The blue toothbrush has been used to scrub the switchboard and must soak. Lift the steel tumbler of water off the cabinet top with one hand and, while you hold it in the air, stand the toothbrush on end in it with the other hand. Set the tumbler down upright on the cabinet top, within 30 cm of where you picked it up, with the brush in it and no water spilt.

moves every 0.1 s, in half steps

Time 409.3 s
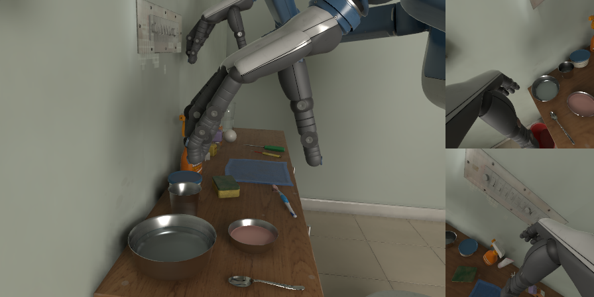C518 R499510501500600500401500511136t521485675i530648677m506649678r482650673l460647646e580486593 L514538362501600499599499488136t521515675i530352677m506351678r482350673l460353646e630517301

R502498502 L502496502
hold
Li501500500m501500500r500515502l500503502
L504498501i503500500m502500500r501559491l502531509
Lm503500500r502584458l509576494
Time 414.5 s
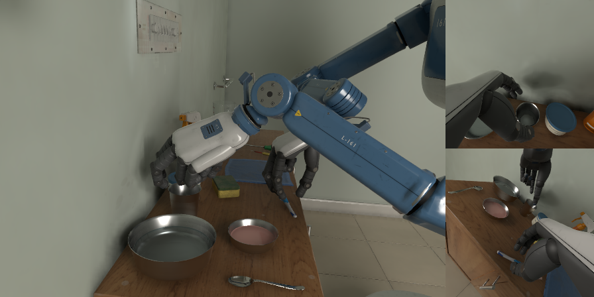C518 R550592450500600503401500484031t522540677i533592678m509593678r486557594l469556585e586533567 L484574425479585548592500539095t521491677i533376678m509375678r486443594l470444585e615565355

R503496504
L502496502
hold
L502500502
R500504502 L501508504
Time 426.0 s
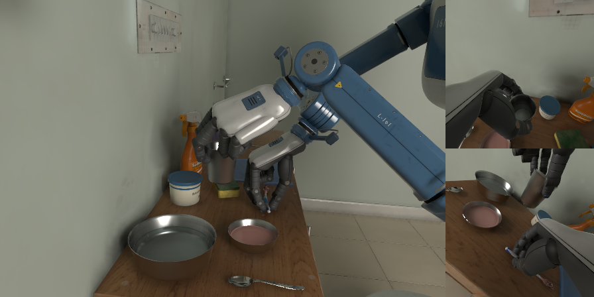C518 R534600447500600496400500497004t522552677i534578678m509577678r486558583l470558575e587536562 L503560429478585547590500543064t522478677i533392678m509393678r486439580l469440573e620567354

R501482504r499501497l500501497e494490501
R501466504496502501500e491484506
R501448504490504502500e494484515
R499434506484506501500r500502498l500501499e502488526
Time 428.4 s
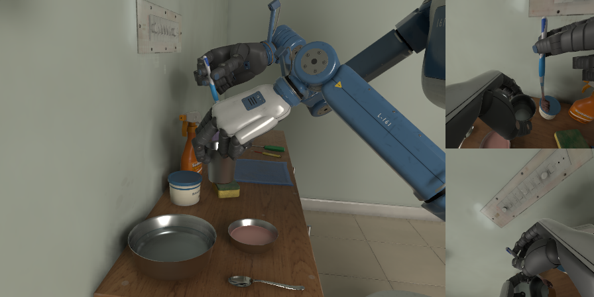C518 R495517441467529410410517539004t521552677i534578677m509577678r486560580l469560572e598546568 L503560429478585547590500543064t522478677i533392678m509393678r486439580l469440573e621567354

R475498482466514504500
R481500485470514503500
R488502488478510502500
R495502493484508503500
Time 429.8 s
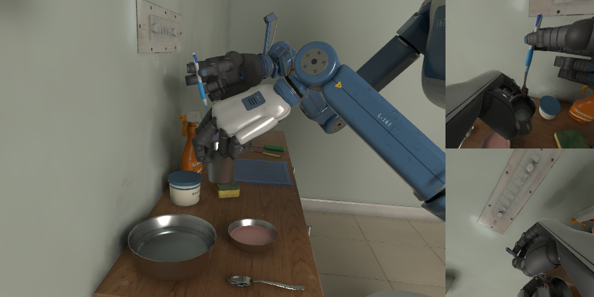C518 R488516437457506410414526543004t521552677i534578677m509577678r485561579l469560572e606558553 L503560429478585547590500543064t522478677i533392678m509393678r486439580l469440573e621567354

hold
hold
R504502501
R506508501
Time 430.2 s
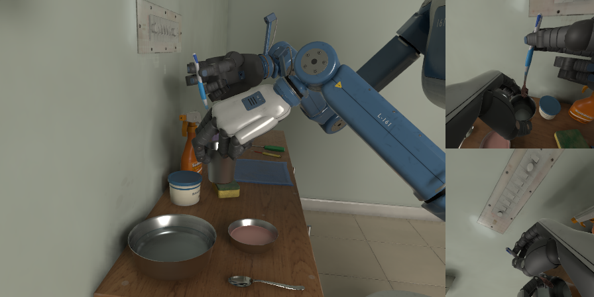C518 R489516437457507410414526543004t521552677i534578677m509577678r485561579l469560572e606558553 L503560429478585547590500543064t522478677i533392678m509393678r486439580l469440573e621567354

R510522500
R514534500e517512505
R518546497
R520554497
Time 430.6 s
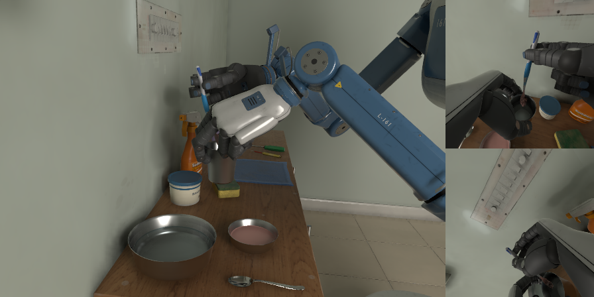C518 R491524436457507410414526543004t521552677i534578677m509577678r485561579l469560572e610561554 L503560429478585547590500543064t522478677i533392678m509393678r486439580l469440573e620567354

R521562494
R519560495
R517554495m499490495e528518497
R515546495e522512498
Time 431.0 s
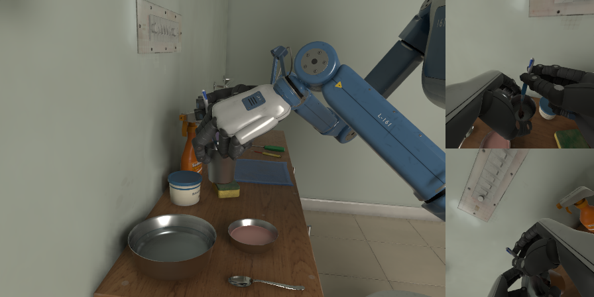C518 R494536435457506410414525543004t521552677i534578677m508577678r485561579l469560572e618567552 L503560429478585547590500543064t522478677i533392678m509393678r486439580l469440573e620567354

R513534496e518510497
R512526498e513510496
R508516501e508506497
R504510501t500513496i499495498m500493497e504502497
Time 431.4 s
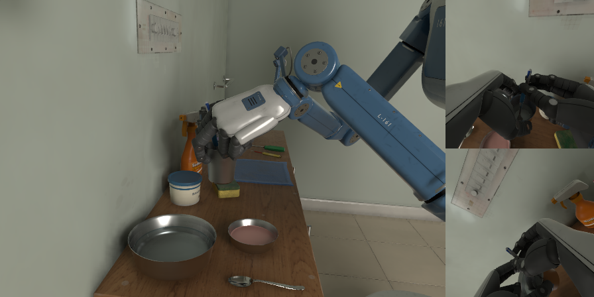C518 R496542434457506410414525543004t521552677i534578677m508577678r485561579l469560572e622569551 L503560429478585547590500543064t522478677i533392678m509393678r486439580l469440573e620567354

R502502502t500504499i500498500m500498499e500500498
Rt500499500i500501500m500501500e496498501
hold
Ri500501500m500501500
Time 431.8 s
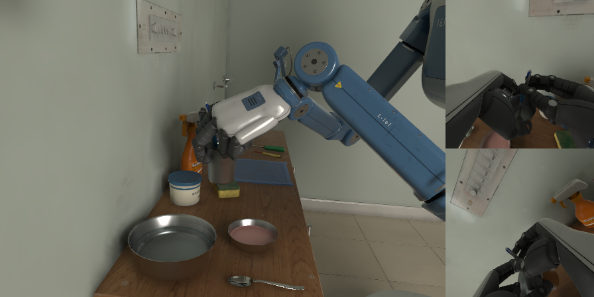C518 R496542434457506410414526543007t521550677i534579678m508578678r485561579l469560572e622569551 L503560429478585547590500543064t521478677i533392678m509393678r486439580l469440573e621567354

Rt500500499i500501500
Rt500497500i500503500m500503500
R502498502t500493500i500507500m500509500r500498503l501498503
Rt500491500i500510500m500512500r500499505l500498504
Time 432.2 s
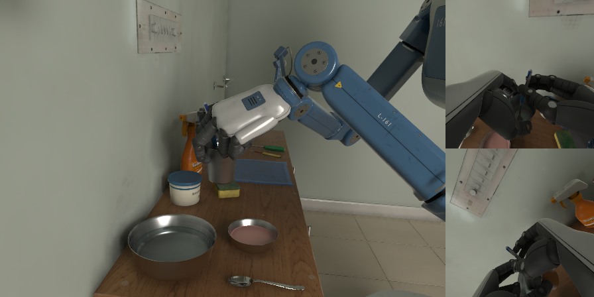C518 R496543434457506410414526543017t521546677i534584678m508585678r486559581l469558574e622569551 L503560429478585547590500543064t521478677i533392678m509393678r486439580l469440573e620567354

Rt500490500i500512500m500512500r501496507l501497508
Rt500490500i500512500m500511500r500498508l500499505
Rt500490500i500512500m500510500r500500506l500500505
Rt500490500i500511500m500511500r500501505l501500502
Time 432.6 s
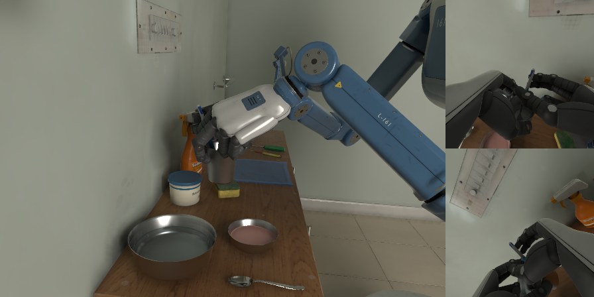C518 R496543434457506410414526543044t521533677i534600678m508599678r486558590l469557581e622569551 L503560429478585547590500543064t521478677i533392678m509393678r486439580l469440573e620567354

Rr500500503l501500502
Rr500500503l501500502
Rr500500502l500500502
Rl500499502
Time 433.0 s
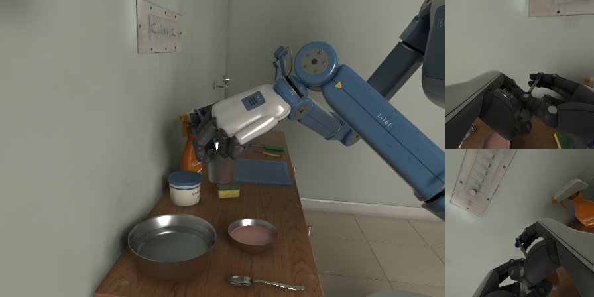C518 R496543434457506410414526543055t521528677i534605678m509605678r486558593l469557583e622569551 L503560429478585547590500543064t521478677i533392678m509393678r486439580l469440573e620567354

hold
Rl501499501
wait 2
R502498510
R501498518
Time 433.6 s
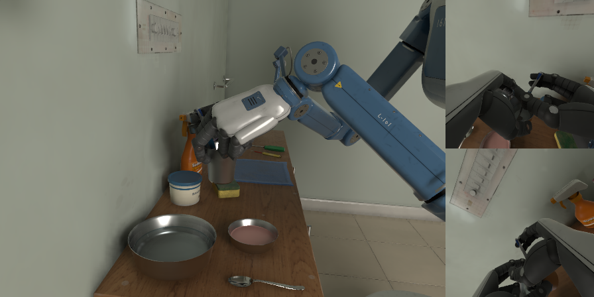C518 R496543435457506410414526544055t521528677i534605678m509605678r486558594l470556585e622569552 L503560429478585547590500543064t521478677i533392678m509393678r486439580l469440573e620567354

R502498534
R501496544500498500500
R503490554 L505500505
R508482558 L508504511
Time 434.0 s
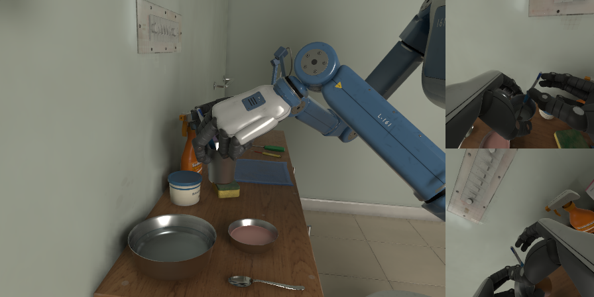C518 R496542444457507410413526543055t521528677i534605678m509605678r486558594l470556585e623568559 L503561429478585547590500543064t521478677i533392678m509393678r486439580l469440573e621567354

R514476557e503484554 L511512518
R515472552e501482553 L512520522
R514472546e500482547 L513536526
R513478538e502484538 L515548528
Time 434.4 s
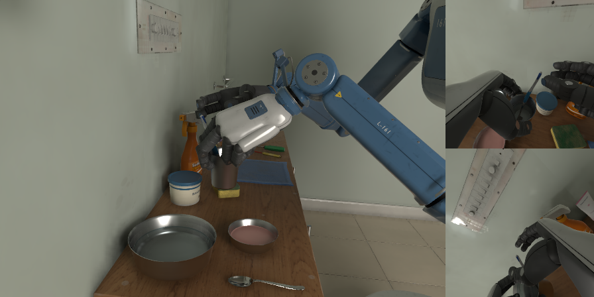C518 R498537454457507410414526543055t521528677i534605678m509605678r486558594l470556585e625565569 L505567434478585547591500542064t521478677i533392678m509393678r486439580l469440573e623569356

R509486529e501488528 L514558524
R505490519e499492518 L511560518
Re497494509 L509562515
L506558509
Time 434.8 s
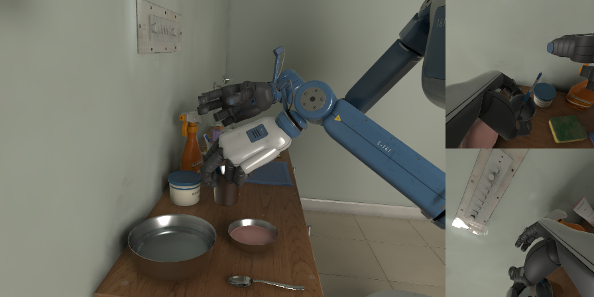C518 R499535458457507410413526543055t521528677i534605678m509605678r486558594l470556585e625564574 L507580437478586547591500542064t521478677i533392678m509393678r486439580l469440573e630572358

R502498502 L505550505
L504540501t502481498i499510498
L502526502
L502514502
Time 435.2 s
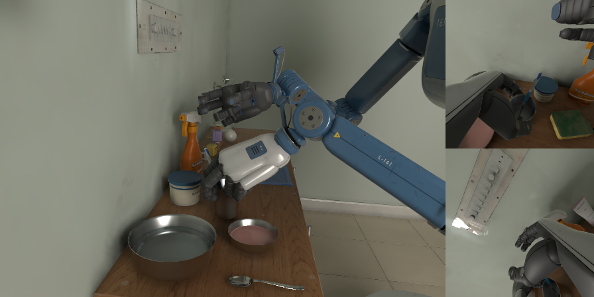C518 R499535458457507410413526543055t521528677i534605678m509605678r486558594l470556585e625563574 L507588438478585547591500542064t522478677i533393678m509393678r486439580l469440573e634574359

L502504502
hold
hold
L502500500t501490499i500505499m500504499
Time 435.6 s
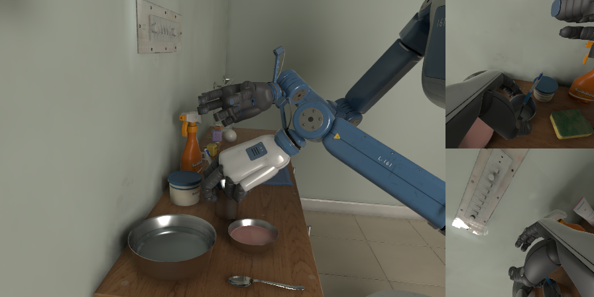C518 R499535458457507410413526543055t521528677i534605678m509605678r486558594l470556585e625563574 L507588438478585547591500542064t522478677i533393678m509393678r486439580l469440573e635574360

Lt499500500i500500501m500500501
Lt500501500i500499500m500499500
Lm500499500
Lt499500500i500499500m500499500
